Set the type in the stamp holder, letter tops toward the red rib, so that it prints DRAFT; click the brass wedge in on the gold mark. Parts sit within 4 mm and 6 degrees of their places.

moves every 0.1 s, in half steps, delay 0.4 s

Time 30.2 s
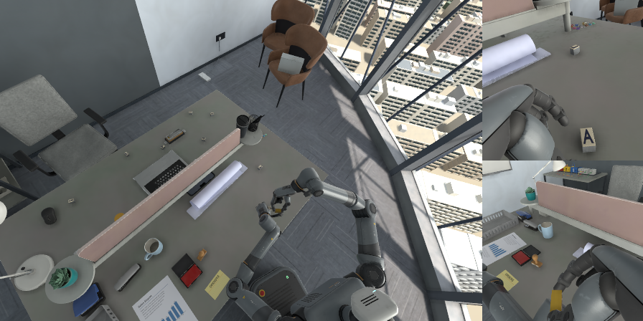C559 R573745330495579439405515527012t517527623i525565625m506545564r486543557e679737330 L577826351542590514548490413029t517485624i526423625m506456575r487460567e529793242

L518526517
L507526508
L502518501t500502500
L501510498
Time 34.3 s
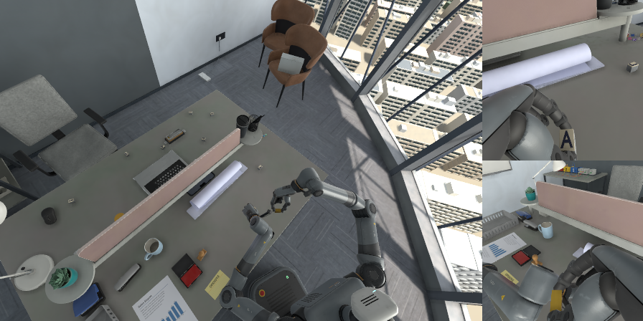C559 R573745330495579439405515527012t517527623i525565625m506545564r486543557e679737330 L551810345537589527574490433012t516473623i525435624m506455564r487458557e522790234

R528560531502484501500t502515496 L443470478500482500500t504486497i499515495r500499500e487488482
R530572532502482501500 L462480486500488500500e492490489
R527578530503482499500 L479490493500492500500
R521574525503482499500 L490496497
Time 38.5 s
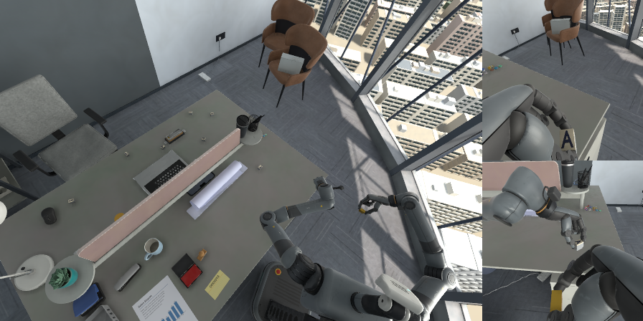C559 R709772343460581458444514581012t517527623i525565625m506545564r486543557e761750259 L670796387548588500519489402012t517473623i525435624m506455564r486457557e574784327

B552497436
B544497446
L496498498 B535498457
L494496499 B525499470
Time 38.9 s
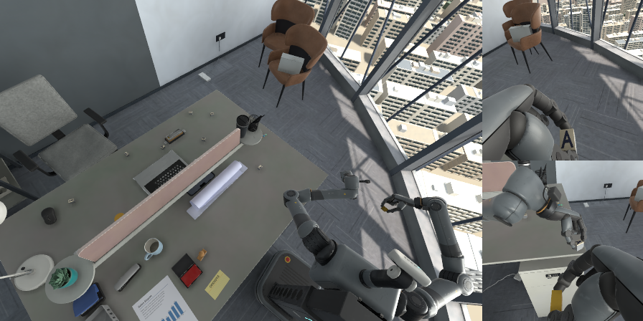C559 R742772346452581466460514591012t517527623i525565625m506545564r486543557e778750253 L711797397546588491500489401012t517473623i525435624m506455564r486457557e610784360

B514499486
R493496501 L493496501
hold
hold
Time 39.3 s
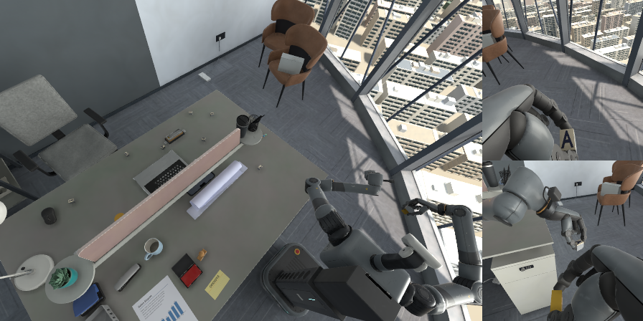C559 R776772343446581476479514597012t517527623i525565625m506545564r486543557e790750245 L756797399543588481480489403012t517473623i525435624m506455564r486457557e644784380

R500500500 L500500500500498500500
hold
hold
L498498499
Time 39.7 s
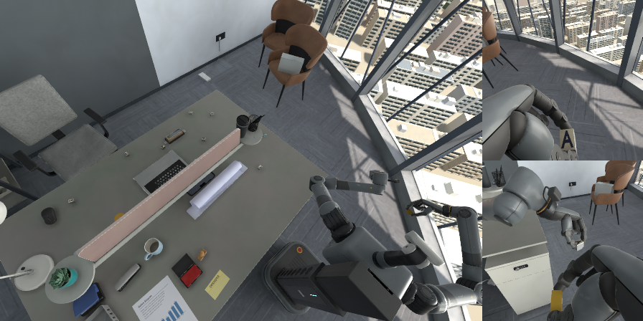C559 R779772343446581478481514597012t517527623i525565625m506545564r486543557e792750245 L761797399543588481478489403012t517473623i525435624m506455564r486457557e649784383

hold
hold
hold
B502500500
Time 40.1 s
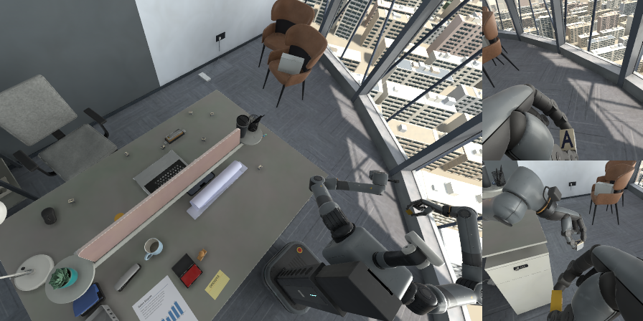C559 R780772343446581478481514597012t517527623i525565625m506545564r486543557e792750245 L761797399543588481479489403012t517473623i525435624m506455564r486457557e649784383

B506500501
B513500503
B521500505
B529500508
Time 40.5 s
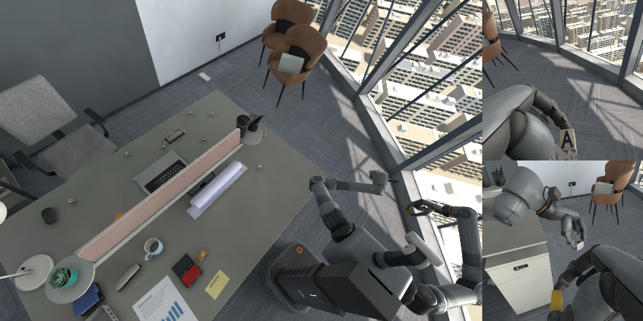C559 R780772343446581478482514597012t517527623i525565625m506545564r486543557e792750245 L761797399543588481479489403012t517473623i525435624m506455564r486457557e649784383

B536501511
B541501513
B547501512
B553501511
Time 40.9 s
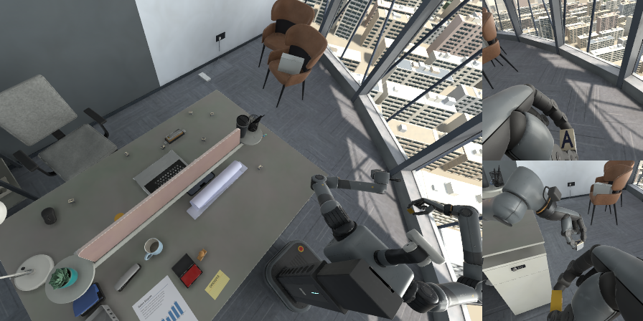C559 R783772345446581478482514597012t517527623i525565625m506545564r486543557e796750248 L765796401543588481479490403012t517473623i525435624m506455564r486457557e653784386

B557501512
B561502512
B565502512
B568502511
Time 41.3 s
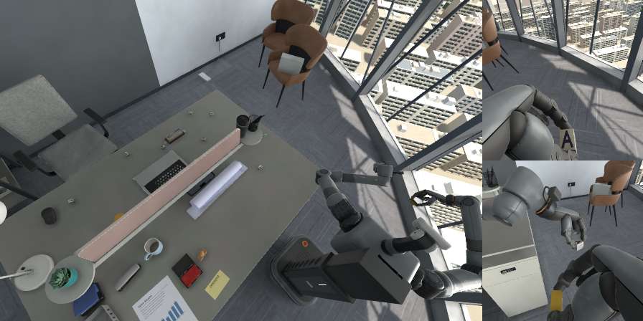C559 R794772360446581477480514597012t517527623i525565625m506545564r486543557e809750263 L774796416544588482481489402012t517473623i525435624m506455564r486457557e663784398

B569501510
B570501510
B571501511
B570502512
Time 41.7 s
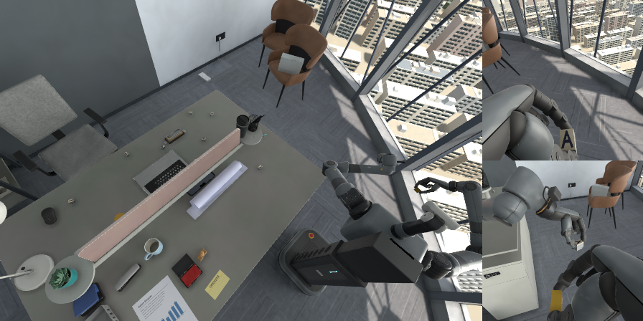C559 R810772382447581475476514596012t517527623i525565625m506545564r486543557e829750285 L788796437544588484485489402012t517473623i525435624m506455564r486457557e678784415

B569501511
B567501509
B564501508
B560501510
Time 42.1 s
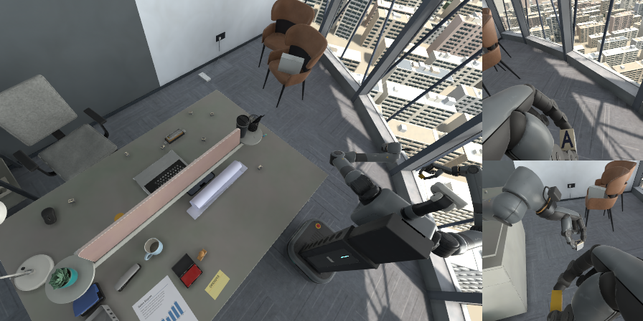C559 R829772407448581473473514595012t517527623i525565625m506545564r486543557e850750311 L805797461545588485488489401012t517473623i525435624m506455564r486457557e695784435

B556501508
B552501507
B546501507
B540501505
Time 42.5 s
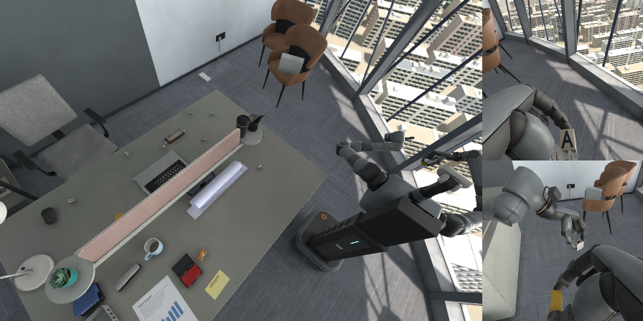C559 R846772432449581471470514594012t517527623i525565625m506545564r486543557e870750337 L820797486545588486491489401012t517473623i525435624m506455564r486457557e711784456

B534501504
B528500503
B520500502
B512500501
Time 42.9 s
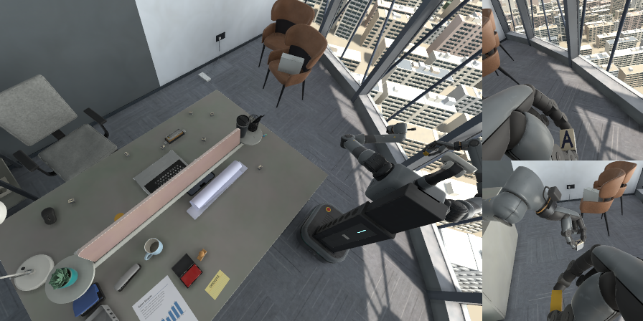C559 R858772452450581470467514593012t517527623i525565625m506545564r486543557e885750358 L831797505546588487494489401012t517473623i525435624m506455564r486457557e722784472

B505500502
B503500504
B506500511
B512501518
